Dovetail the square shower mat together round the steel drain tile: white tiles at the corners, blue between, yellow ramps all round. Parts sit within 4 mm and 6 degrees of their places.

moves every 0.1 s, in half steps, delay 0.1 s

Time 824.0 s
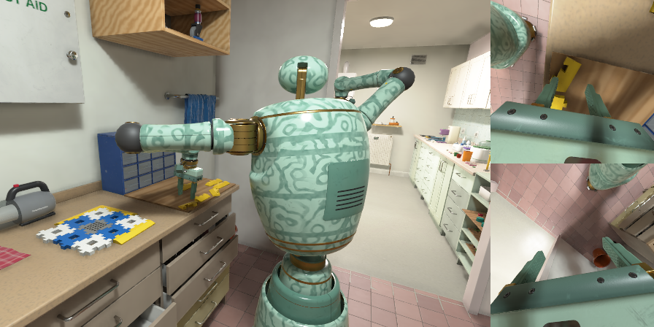C514 R620533584501600500414501449110e655474521 L445601508490599504409489540052e418531445

L542502557502502501500
L527506537
L510508516
L503508503
hold
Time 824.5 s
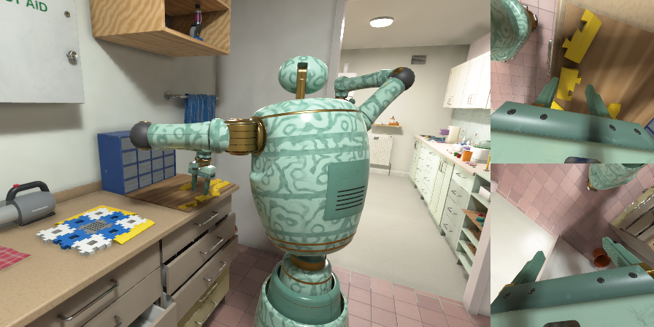C514 R620533584501600500414501449110e655474521 L453602519489599505410488541052e420532457

hold
hold
L500500500
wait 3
L501508498
L502518496501498503500
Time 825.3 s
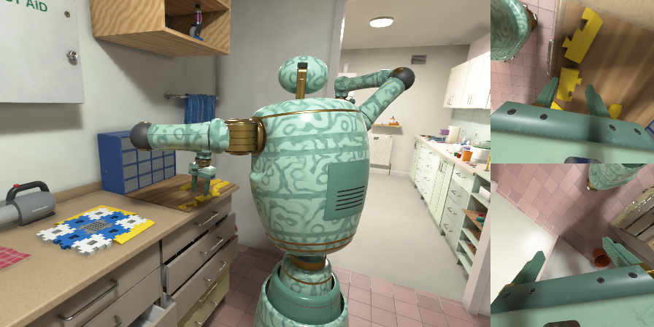C514 R620533584501600500414501449110e655474521 L453603519489599505410488541052e420533457

L501524498
L501524498500500500500
L500520500
L500516500
hold
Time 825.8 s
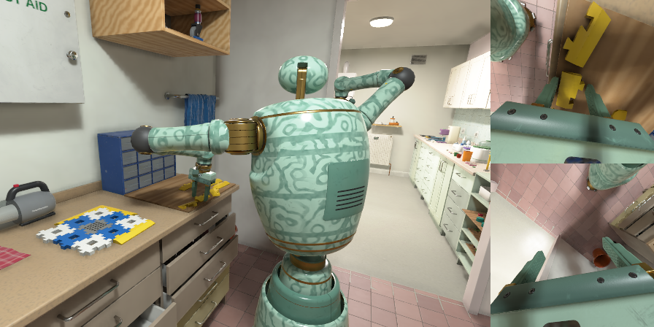C514 R620533584501600500414501449110e655474521 L453609519488599505410487541052e420536458

hold
hold
L499504497500500500485
hold
L498502499
hold
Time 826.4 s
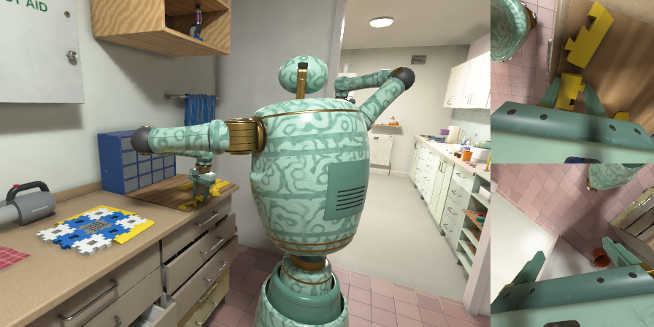C514 R620533584501600500414501449110e655474521 L453609519489599505409488541044e420536457

L498502499499500502493
L498502499499500502504
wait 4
L498482499
L495462491
L479454468500506500500
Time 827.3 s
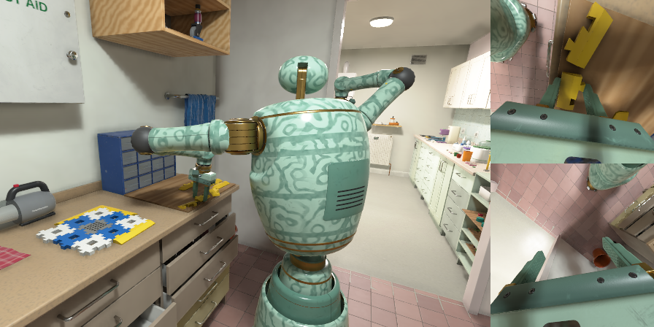C514 R620533584501600500414501449110e655474521 L453607519488599505410487541044e420534456

L460460442500514500500
L449474424500524500500
L445488420500532500500
L445496420498536499500
L445498420498536499500
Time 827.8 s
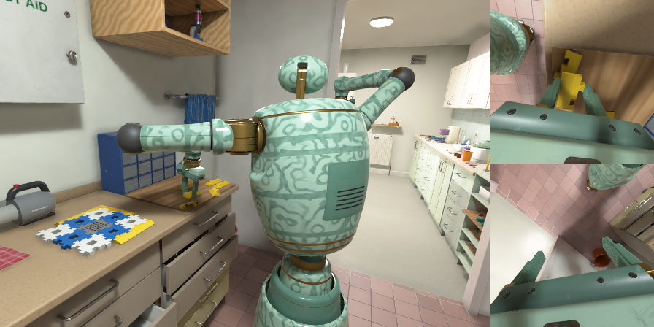C514 R620533584501600500414501449110e655474521 L441600501490599507420487558044e420531428

L445500420500536500500
L445500420500536500500
L445500420499538502500
L446500422499538502500
L446500422500538500500e549496421
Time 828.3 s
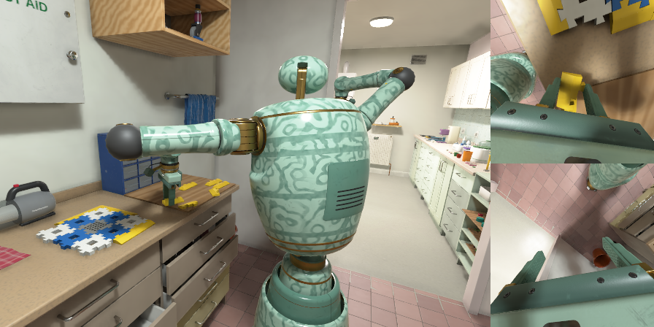C514 R620533584501600500414501449110e655474521 L426600479493599510444488582044e431528401

L445500420500536500500e551502431
L445498420500536500500
L446498422500538500500
L444500421500538500500
L444500421499538502500e535510468
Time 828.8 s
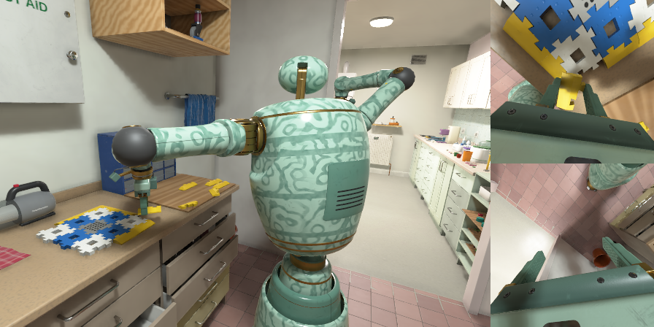C514 R620533584501600500414501449110e655474521 L411599458497599512475488596044e443528386

L445500420499538502500
L445500420500538500500
L445500420500536500500
L445500420499536502500
L445500420499538502500e500514500
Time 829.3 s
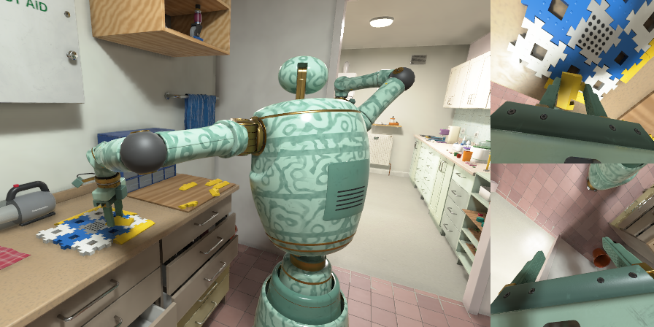C514 R620533584501600500414501449110e655474521 L395600436501599513509487599044e448530382

L445502420499538502500e499518502
L446510422499530502500e489516510
L448516426499522502500
L462522448499512502500
L478524472499506502500
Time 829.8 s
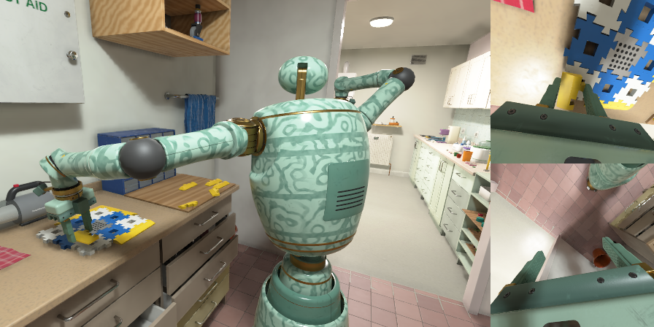C514 R620533584501600500414501449110e655474521 L381602415504599512535487593044e446533384

L492520490
L496510498
L500504500
hold
hold
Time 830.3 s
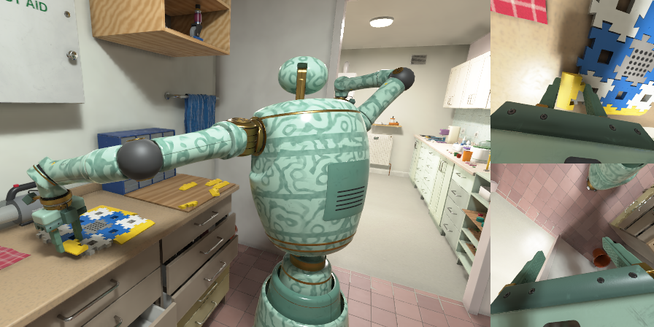C514 R620533584501600500414501449110e655474521 L379606413504599511536488592044e445534385

hold
L500500500
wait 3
L503504499
L503508497499500502500
L502508496
L501504498
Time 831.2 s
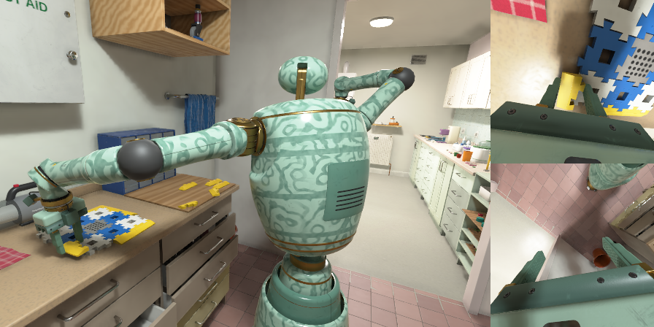C514 R620533584501600500414501449110e655474521 L380607413503599511536489592044e445534385

L500502500
L500502500
L500504500
L500506500
L501504498
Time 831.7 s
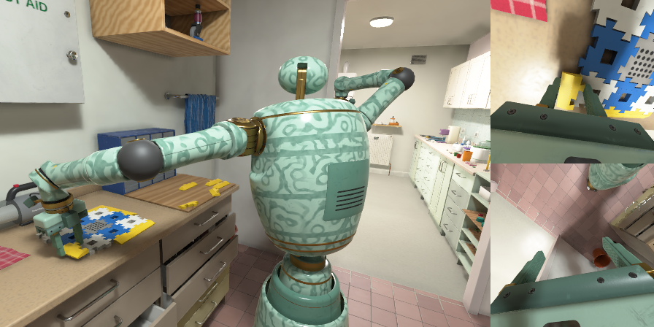C514 R620533584501600500414501449110e655474521 L379608413503599511536489592044e445534385

L501502498
hold
hold
L502502501
L502504501500500500510
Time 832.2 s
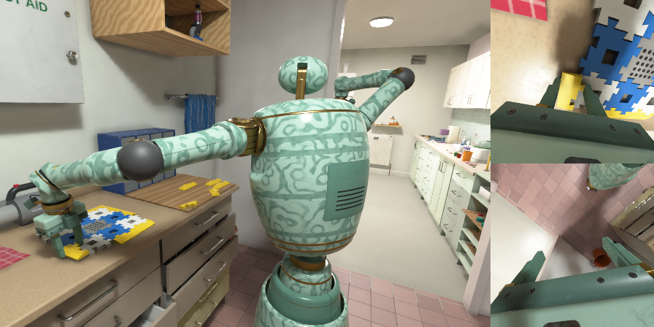C514 R620533584501600500414501449110e655474521 L380609412503599511536489592044e445535385

L500502500500500500509
hold
hold
hold
L500492500
L500486500
